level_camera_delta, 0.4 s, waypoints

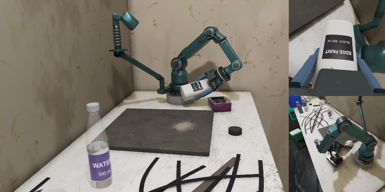R 222 344 1314, -77 55 31, -22 -69 68, 68. Camera 427, -2 26 97, 100 6 0

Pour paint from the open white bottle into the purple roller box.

R500494500499500505490
